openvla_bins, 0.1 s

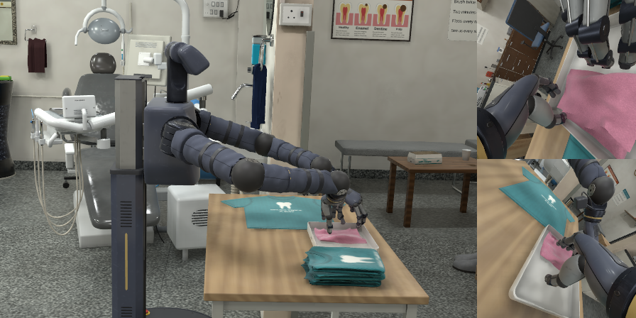R 293 214 2016, 6 93 37, -1 -37 93, 78, tips 15 12 125, 21 103 125, 4 105 125, -12 106 122, -27 85 109. L 394 223 2165, 14 93 35, -81 -10 57, 43, tips 15 -18 124, 24 -76 125, 6 -76 126, -10 -40 66, -21 -40 59. Base. Camera 705, 3 -98 -21

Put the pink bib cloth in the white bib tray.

128 128 128 128 128 128 205 128 128 128 128 128 128 128 128 128 128 128 128 128 128 128 128 129 128 128 128 128 116 128 128 128 128 128 128 128 128 128 128 128 128 128 128 128 128 128 128
